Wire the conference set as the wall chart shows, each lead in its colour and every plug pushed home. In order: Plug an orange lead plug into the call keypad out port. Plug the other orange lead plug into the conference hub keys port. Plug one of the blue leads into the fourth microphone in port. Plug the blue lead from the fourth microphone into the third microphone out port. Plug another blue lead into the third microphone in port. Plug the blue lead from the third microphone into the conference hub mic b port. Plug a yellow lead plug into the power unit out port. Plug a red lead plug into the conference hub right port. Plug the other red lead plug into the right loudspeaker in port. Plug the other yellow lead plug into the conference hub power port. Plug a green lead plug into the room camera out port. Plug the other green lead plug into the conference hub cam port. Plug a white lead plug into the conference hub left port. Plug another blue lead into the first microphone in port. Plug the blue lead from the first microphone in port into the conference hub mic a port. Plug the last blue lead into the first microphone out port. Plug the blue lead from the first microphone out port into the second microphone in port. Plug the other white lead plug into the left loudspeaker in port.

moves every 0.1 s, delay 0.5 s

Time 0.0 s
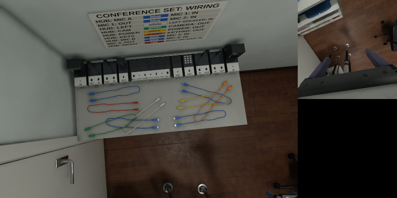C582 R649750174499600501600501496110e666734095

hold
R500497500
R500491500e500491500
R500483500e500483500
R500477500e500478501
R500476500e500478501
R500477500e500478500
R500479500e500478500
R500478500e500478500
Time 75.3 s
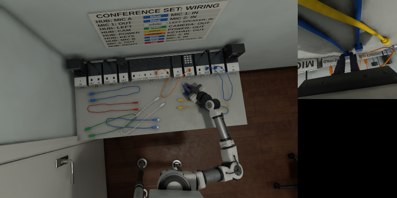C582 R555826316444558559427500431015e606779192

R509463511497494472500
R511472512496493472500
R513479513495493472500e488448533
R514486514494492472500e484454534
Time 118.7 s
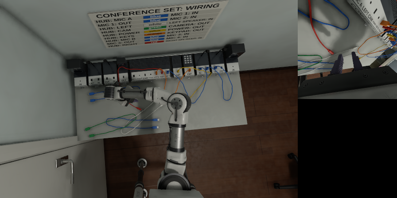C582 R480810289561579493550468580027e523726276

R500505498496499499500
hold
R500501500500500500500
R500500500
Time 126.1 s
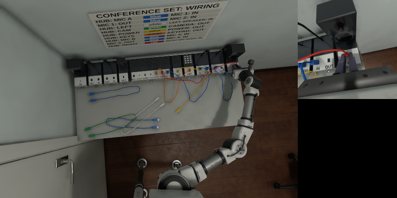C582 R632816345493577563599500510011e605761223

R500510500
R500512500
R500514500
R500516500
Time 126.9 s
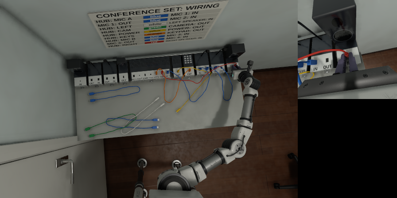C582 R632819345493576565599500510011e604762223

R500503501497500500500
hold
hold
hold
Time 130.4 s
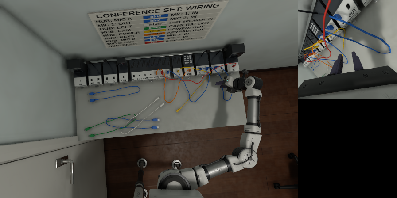C582 R596805308453588507580546462028e610748214

R457515475470505504500
R465515479472505503500
R473514484475504502500
R482512489482502501500
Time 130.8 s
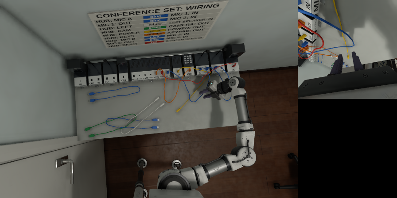C582 R572811294441578479569534436028e609751216

R489508493490500500500
R495504496496500500500
hold
R500501500
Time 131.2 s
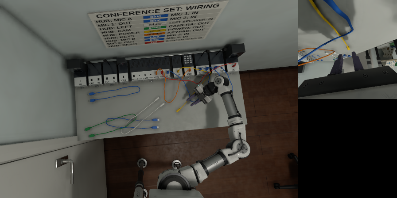C582 R558817285436563456563511423028e606755222

R500501501500500500500
R500500500
hold
hold
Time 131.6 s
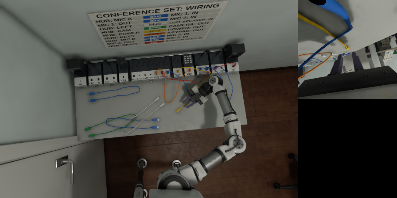C582 R554820282435556449562500422028e604759226

R495501496500499500500e501496499
R488503491500498499500
R482505486501498499500
R479508483501498499500
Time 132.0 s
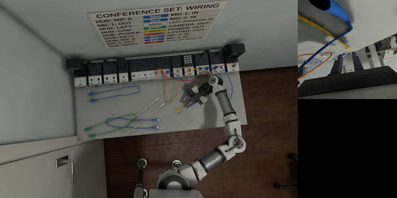C582 R554820282435556449562500422028e604759226

R483513486
R489517491500499500500
R494515496
R498509498
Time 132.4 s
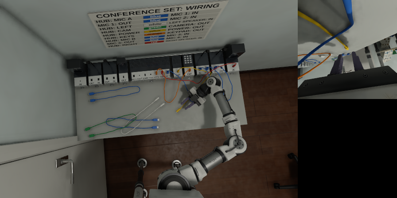C582 R550820280437557448564500423028e604758226

R500504500
R500502500
hold
R500500500500500500472
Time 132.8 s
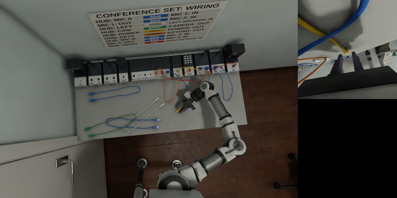C582 R543827274438557447565500424028e604762223

hold
hold
hold
hold
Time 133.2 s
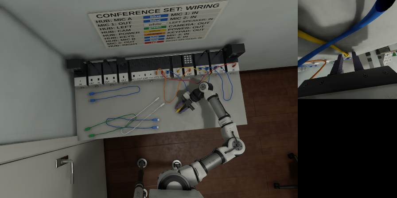C582 R543828274438557447565500424028e604763223

hold
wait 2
R499495500500500499500
R497489501501500498500e502490502
R493480505505500493500e505476501
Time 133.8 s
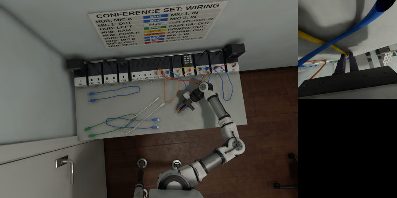C582 R543828274438557447565500424012e604763223

R488471510510500488500
R482464517514500482500
R477462523516501478500
R473462529518501477500
R470463534518501477500e478443531
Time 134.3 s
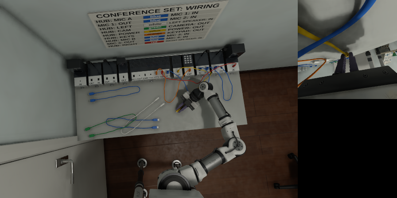C582 R543825275439560448565499424012e605758223

R468466538518501477500e468443536
R467470541519501477500
R466477543520501477500
R467483544520502477500e452477539
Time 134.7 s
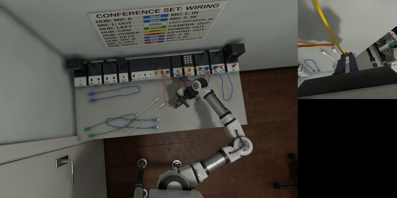C582 R534809283460584464564497423012e603737230

R469492543520502478500e451497540
R471502542520501478500e449507539
R474515539520501478500e445506535
R478525535519501479500
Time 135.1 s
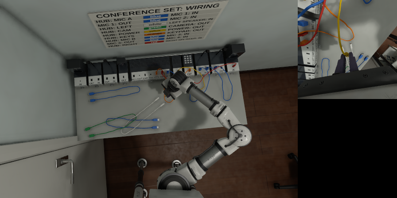C582 R523797298489598486562496422012e592720242

R484534529515501483500
R490540522510501489500
R495537514505500494500e477522512
R499530508e487517507
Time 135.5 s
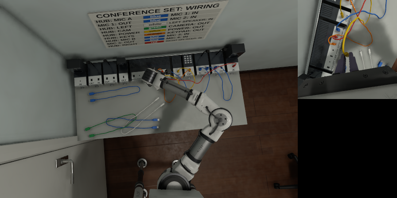C582 R507793319526595518560499420012e564715264

R501519504
R501511501
hold
hold
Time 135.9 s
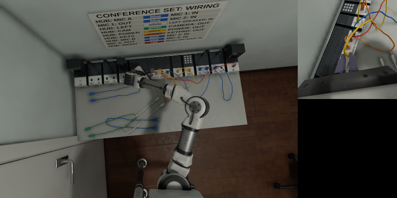C582 R500808330546582535559502419012e547724272

hold
hold
hold
R501502500
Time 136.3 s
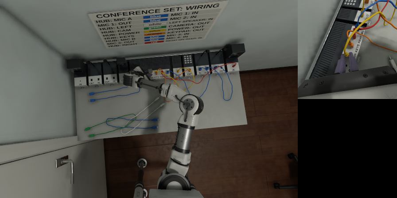C582 R500815332546581536559502419012e546727273

R501504500
R502505501
R501505501
R500506500
R500506499
R500506500
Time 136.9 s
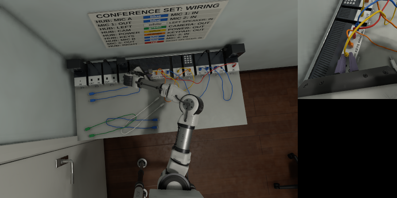C582 R500816332546581535559502419012e546728273

R500507500500500500500
R500509500
R500510500
R500511500
